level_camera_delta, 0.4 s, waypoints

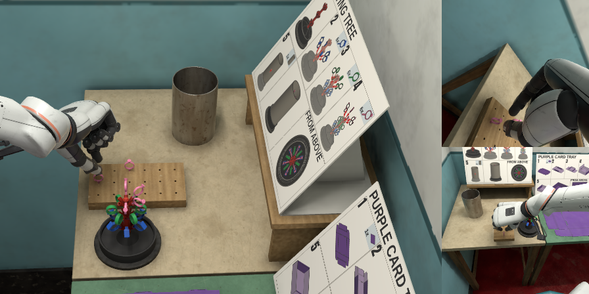R -191 1070 1056, 36 93 10, -5 -9 99, 0, tips 21 51 176, 22 82 178, 9 62 105, -14 57 93, -31 56 85. Base. Camera 1157, 4 69 72, 100 -6 0

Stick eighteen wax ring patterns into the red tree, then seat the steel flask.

R503536499500500500501t500500500i500501500m500501499r500500500l500500500 B500500500
